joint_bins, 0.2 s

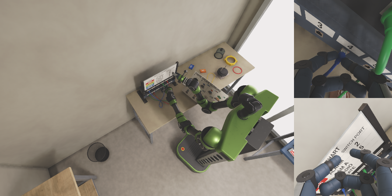R joints -15 20 128 -4 -53 143, 674 -131 1272, 87 -24 -42, -47 -60 -65, 0, tips 0 -12 146, 12 21 146, -12 -22 98. L joints -24 27 66 -135 31 -91, 754 -94 920, 71 -11 -69, 17 -93 33, 0, tips 0 5 143, 12 -17 146, -12 22 97. Torso joints 648. Base. Camera 189 652 2552, 34 -29 -89, -71 -70 -5

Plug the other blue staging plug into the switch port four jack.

128 128 128 128 128 128 0 128 128 128 128 128 128 128 128 128 127 129 126 125 126 131 0 128 128 128 128 128 128 128 128 128 128 128 128 128
